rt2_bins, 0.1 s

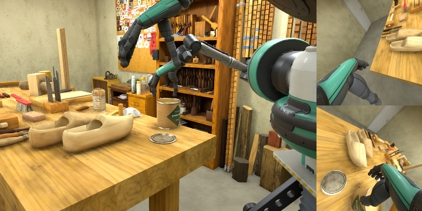R 390 -422 170, -1 -15 -99, 100 -10 0, 67, tips 15 7 124, 21 88 126, 4 89 125, -12 88 122, -27 90 109. L 430 -30 322, 0 0 -100, -100 0 0, 96, tips 15 12 123, 21 -106 124, 4 -106 125, -13 -107 122, -28 -104 102. Camera 412 525 355, 0 -97 -24, -100 0 0

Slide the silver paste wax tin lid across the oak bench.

0 130 130 110 127 128 127 90 128 123 128 128 131 128 128 128 128 128 128 128 128 128 128 128 128 128 128 128 128 0 128 128 128 128 128 128 128 128 128 128 128 128 128 128 128
